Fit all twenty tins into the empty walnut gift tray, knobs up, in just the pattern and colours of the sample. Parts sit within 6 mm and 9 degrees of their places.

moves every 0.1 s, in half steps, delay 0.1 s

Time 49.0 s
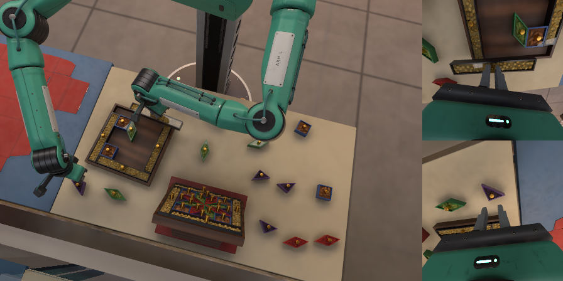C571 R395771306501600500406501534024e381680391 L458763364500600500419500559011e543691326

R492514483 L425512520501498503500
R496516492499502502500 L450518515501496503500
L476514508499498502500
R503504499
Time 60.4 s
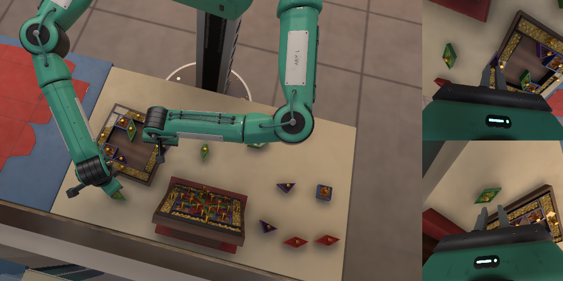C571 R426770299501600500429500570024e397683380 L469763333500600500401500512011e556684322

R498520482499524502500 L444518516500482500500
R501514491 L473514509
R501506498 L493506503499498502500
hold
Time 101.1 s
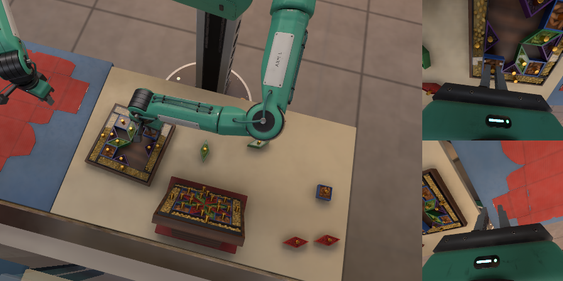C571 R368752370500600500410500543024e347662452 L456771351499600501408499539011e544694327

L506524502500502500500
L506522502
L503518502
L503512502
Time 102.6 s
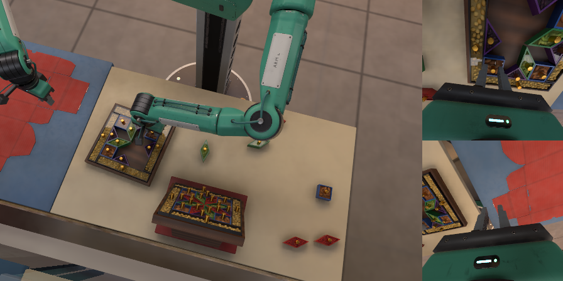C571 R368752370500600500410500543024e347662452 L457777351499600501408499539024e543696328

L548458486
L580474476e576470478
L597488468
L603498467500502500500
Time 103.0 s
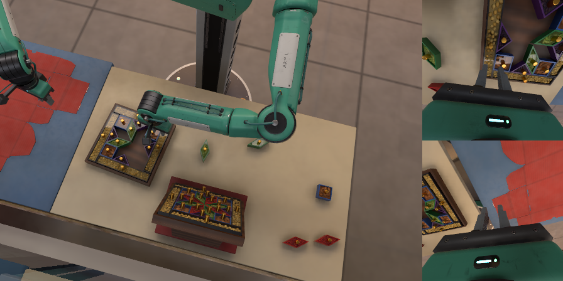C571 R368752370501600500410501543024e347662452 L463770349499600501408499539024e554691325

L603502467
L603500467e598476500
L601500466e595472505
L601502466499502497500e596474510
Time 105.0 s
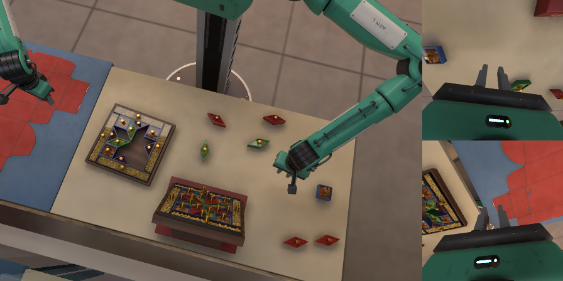C571 R369752370500600500410500543024e347662452 L577769309499600500410499544024e642665356

L600500468499502497500
L600502468
L597504468
L594506471
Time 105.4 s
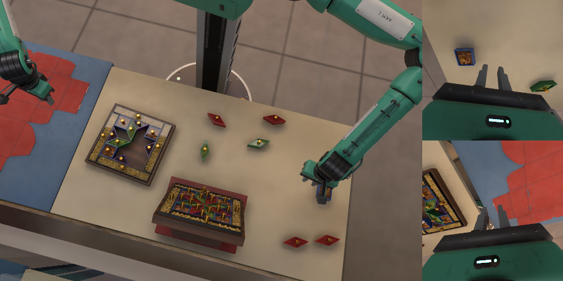C571 R369752370500600500410500543024e347662452 L599769302500600500411500545024e647663363

L575518477
L550526485500502500500e496500492
L524518492
L507506497
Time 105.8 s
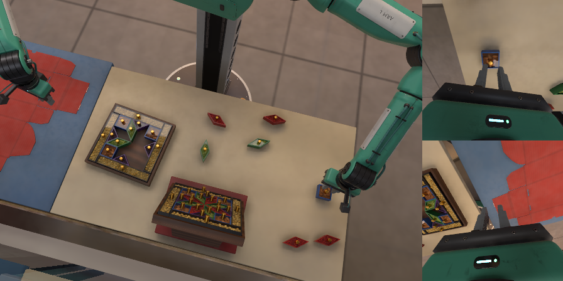C571 R369752370500600500410500543024e347662452 L615772296500600501411500545024e648663365

hold
hold
hold
hold
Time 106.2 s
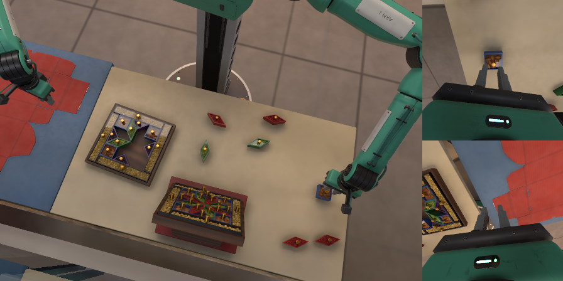C571 R369752370500600500410500543024e347662452 L616773296500600500411500545024e647663364

hold
L498500503
hold
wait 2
L499514502
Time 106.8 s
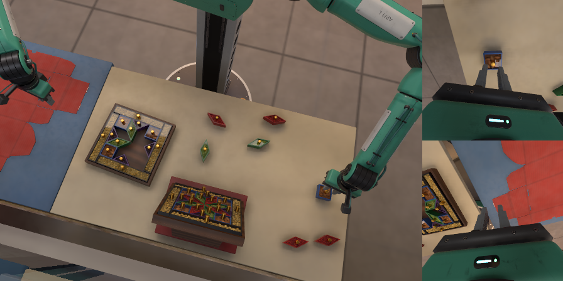C571 R369752370500600500410500543024e347662452 L616773296500600500411500545024e647663364

L499526502
L499530502
L501528503
L501516503
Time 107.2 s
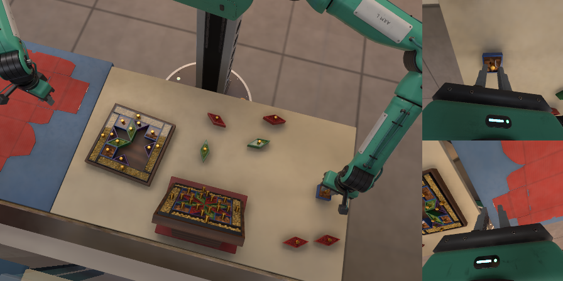C571 R369752370500600500410500543024e347662452 L616778296500600500411500545024e646665362

hold
hold
hold
L500502500497500501476
hold
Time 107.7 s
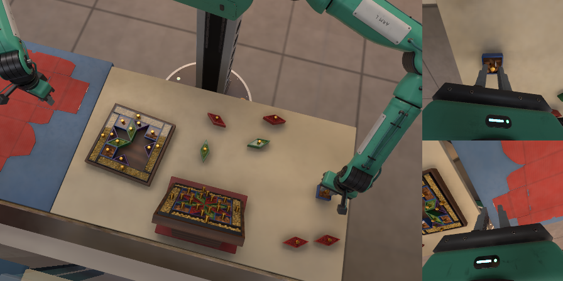C571 R369752370500600500410500543024e347662452 L616779296500600500411500545024e646665362

L501502503500500500500
hold
hold
hold
L499474502
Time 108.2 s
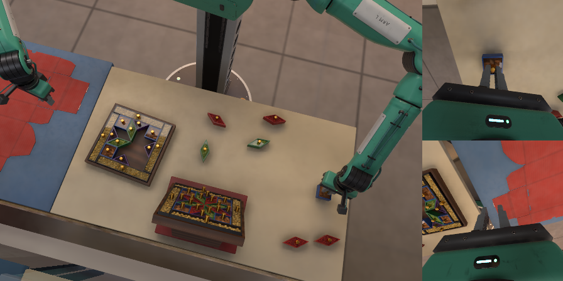C571 R369752370500600500410500543024e347662452 L616779296500600500411500545011e646665362

L495444504
L471428515
L444430523
L418454530
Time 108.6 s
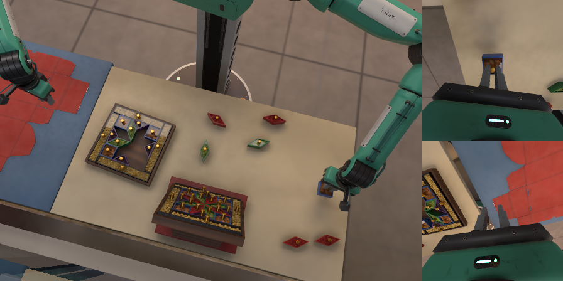C571 R369752370500600500410500543024e347662452 L611767298500600499411500545011e649662366

L402482536502502501500
L394498538
L394500538500502500500e476504463
L393500535500502500500
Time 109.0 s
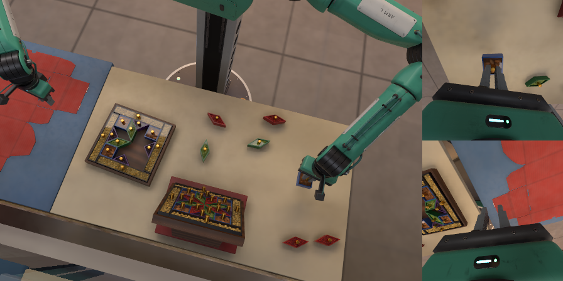C571 R369752370500600500410500543024e347662452 L590763305500600500411500546011e648662364

L391500531
L393502532502502501500
L394502531
L392500530500502500500e445516442
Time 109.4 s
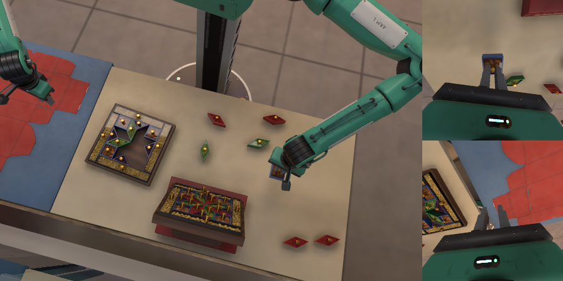C571 R369752370500600500410500543024e347662452 L566763312500600500412500548011e640665354

L390500526500504500500e435518438
L389500523e430520439
L389502523499502502500e423522442
L390500521499502502500e419518445
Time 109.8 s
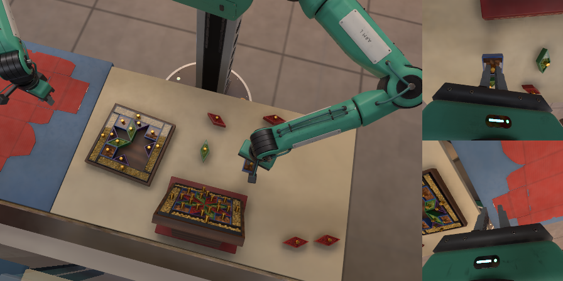C571 R369752370500600500410500543024e347662452 L542763318500600500413500549011e626669341

L391500520
L391500517500502500500
L389502516
L389502513499502502500e398518462
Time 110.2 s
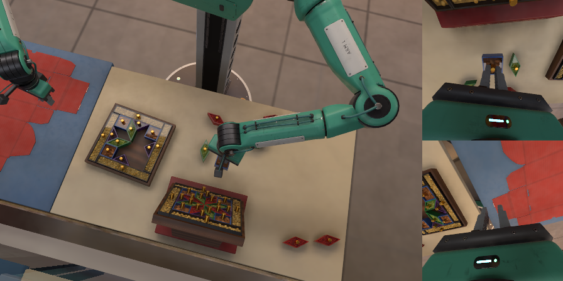C571 R369752370500600500410500543024e347662452 L518763322500600500414500550011e607674330

L389500513501502503500e397514468
L388498510e395514474
L389500509500502500500
L389500506500504500500
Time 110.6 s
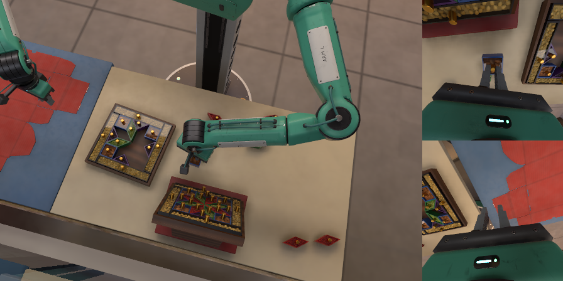C571 R369752370500600500410500543024e347662452 L493763324500600501414499551011e585678323

L390500504
L391500502499502502500e393508499
L392502501e394504505
L393500499499502502500
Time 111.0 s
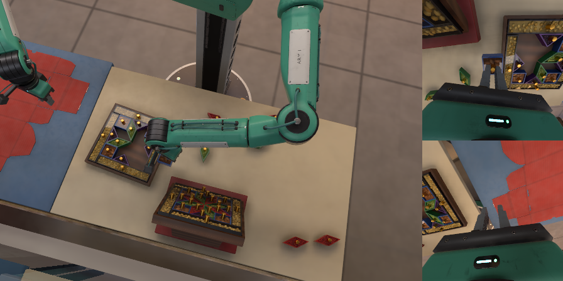C571 R368752370500600500410500543024e347662452 L468763324500600501415500553011e561681321

L396502498
L416510497499502502500
L440516497
L471512497
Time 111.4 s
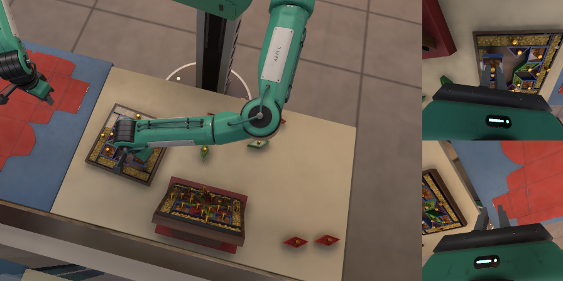C571 R368752370500600500410500543024e347662452 L447764324500600501416500554011e539684325

hold
L504502501
hold
hold
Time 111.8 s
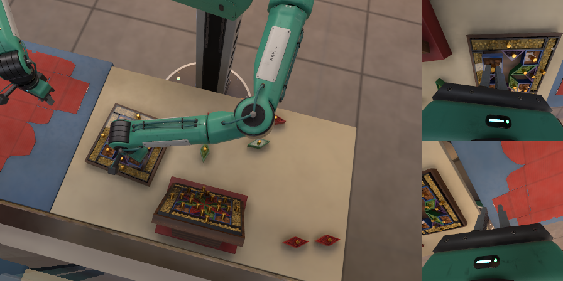C571 R369752370500600500410500543024e347662452 L445765324500600501416499554011e535685326

hold
L504500501
hold
hold
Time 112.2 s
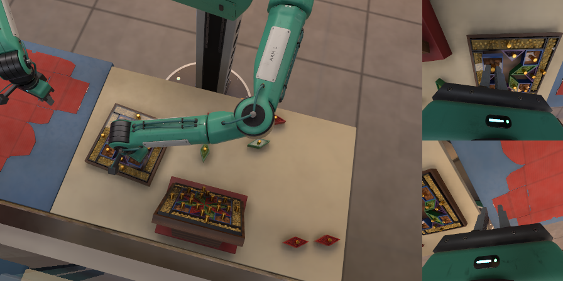C571 R368752370500600500410500543024e347662452 L445765324500600501416499554011e535685326

L503500499
hold
hold
L504514501500502500500
L504526501
